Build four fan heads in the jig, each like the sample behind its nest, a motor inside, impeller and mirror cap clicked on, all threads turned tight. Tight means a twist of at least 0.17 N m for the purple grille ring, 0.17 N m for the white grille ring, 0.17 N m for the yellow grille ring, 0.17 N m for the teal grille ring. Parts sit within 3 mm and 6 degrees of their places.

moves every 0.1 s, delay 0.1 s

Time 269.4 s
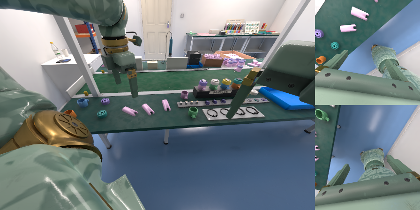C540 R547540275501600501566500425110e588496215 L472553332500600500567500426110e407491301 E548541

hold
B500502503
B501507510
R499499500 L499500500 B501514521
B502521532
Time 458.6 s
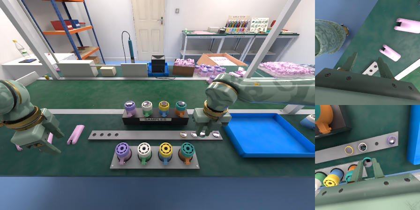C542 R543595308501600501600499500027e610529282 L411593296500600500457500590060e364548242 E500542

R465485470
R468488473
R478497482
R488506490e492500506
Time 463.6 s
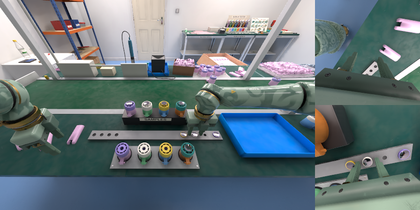C542 R545611320500600500600500500042e606536286 L411592296500600500457500590060e364548241 E500542

hold
R500500500500500500460
R500500499500500500460
R500499499500500500466
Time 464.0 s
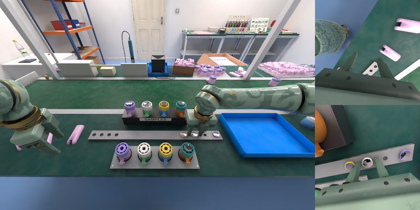C542 R545611320500600500600500500028e606537286 L411592296500600500457500590060e364548241 E500542

hold
R500498500
R500490500
R498481499
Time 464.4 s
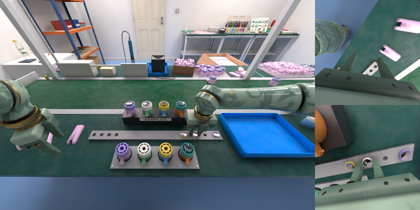C542 R545611320500600500600500500027e606536286 L411592296500600500457500590060e364548241 E500542

R489471495
R478468491
R465474486
R455484482
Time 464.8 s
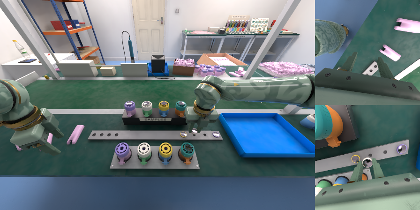C542 R539599317500600500600500500027e602530288 L411592296500600500457500590060e364548241 E500542

R451490480
R451491480
R451490480
R451490480
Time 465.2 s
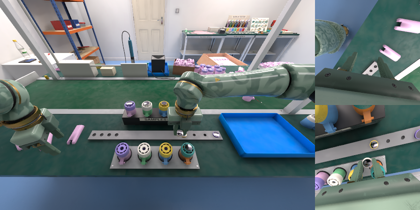C542 R519595309501600500600499500027e586528295 L411592296500600500457500590060e364548241 E500542

R450491480
R451491481
R453491481
R458493482
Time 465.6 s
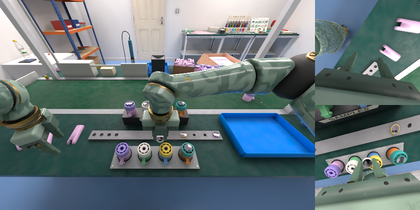C542 R495591300501600500600499500027e567526299 L411592296500600500457500590060e364548241 E500542

R472501488
R485508494
R495508498
hold
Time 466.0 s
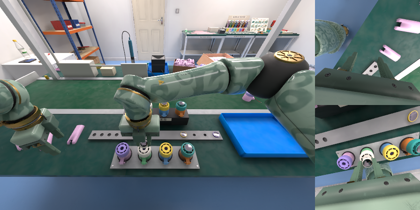C542 R487592297500600500600500500027e559528300 L411592296500600500457500590060e364548241 E500542

hold
hold
hold
R501507499
R501513498
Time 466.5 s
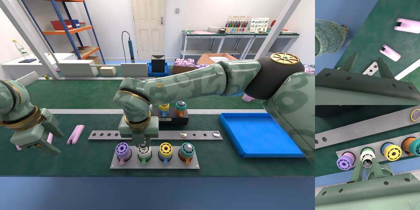C542 R487593297500600500600500500027e559528300 L411592296500600500457500590060e364548241 E500542

R501515498
R500512498
R500511499
R500513499
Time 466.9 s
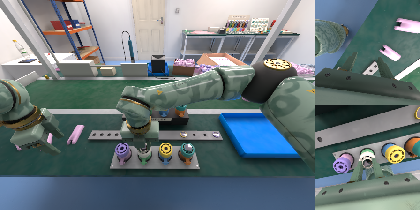C542 R487598296500600500600500500027e559531300 L411592296500600500457500590060e364548242 E500542

R501514499
hold
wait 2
R500507499
R500501499
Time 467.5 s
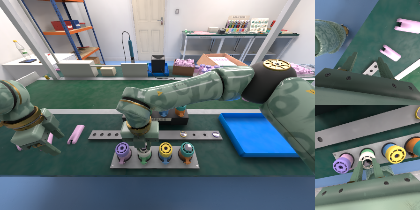C542 R487598297500600500600500500027e559531301 L411593296500600500457500590060e364548242 E500542

R500500499
R500500499500500500511
hold
hold
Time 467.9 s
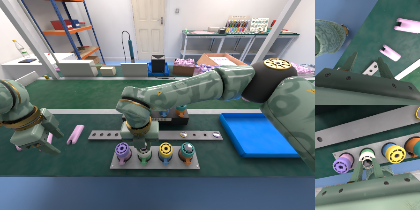C542 R487598296500600500600500500038e559531300 L411592296500600500457500590060e364548241 E500542

hold
R501498500
R501490500
R503482501
R513478507e515489498
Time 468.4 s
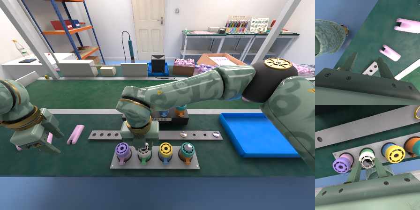C542 R488595296500600500600500500038e560528300 L411592296500600500457500590060e364548241 E500542

R525481513e527492498
R537494519
R542508522500500500504
R545515523
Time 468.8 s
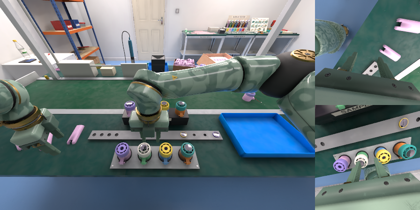C542 R499590302500600500600500500038e573527298 L411592296500600500457500590060e364548241 E500542

R545516523
R546517523
R546516523
R543515522
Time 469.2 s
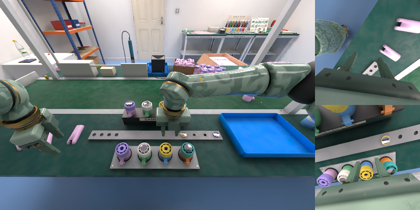C542 R518597312500600500600500500042e589530295 L411592296500600500457500590060e364548241 E500542

R538515520
R525516513
R513516506500500500500
R504510502
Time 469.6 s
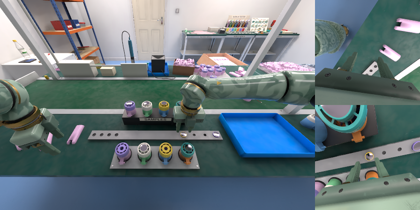C542 R531604319500600500600500500042e597533292 L411592296500600500457500590060e364548241 E500542

hold
hold
hold
hold
R500505498
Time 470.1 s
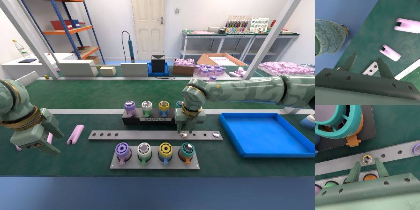C542 R532606320500600500600500500042e597534292 L411592296500600500457500590060e364548241 E500542

R499511498
R499513498
R500511499
R500507499
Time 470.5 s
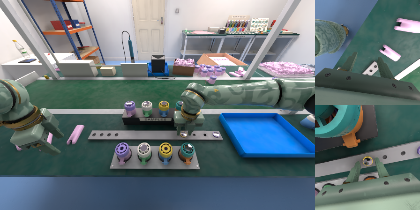C542 R531610319500600500600500500042e596536292 L411592296500600500457500590060e364548241 E500542

hold
hold
R500499500500500500460
R500499500500500500460
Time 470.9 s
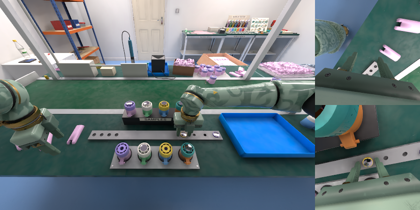C542 R531611319500600500600500500040e596537292 L411592296500600500457500590060e364548241 E500542

R500499500500500500460
hold
R500498499
R500488499
R498477498
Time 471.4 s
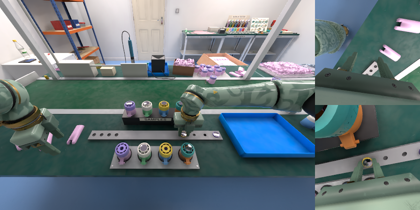C542 R531609319500600500600500500027e596536292 L411592296500600500457500590060e364548241 E500542

R489468490
R479465479
R470469469
R464477463
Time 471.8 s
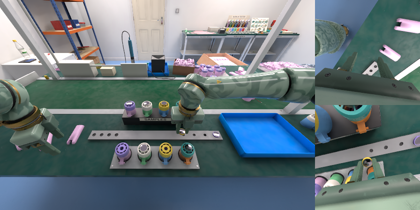C542 R524596312500600500600500500027e593529293 L411592296500600500457500590060e364548241 E500542

R462482461
R464485464
R474494473
R485505484
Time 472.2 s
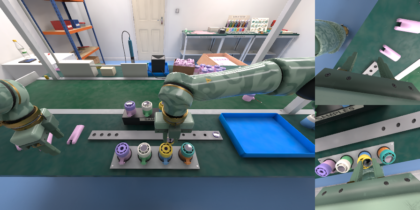C542 R509591297500600500600500500027e582526296 L411592296500600500457500590060e365548242 E500542

R494507494
R498503498
hold
hold
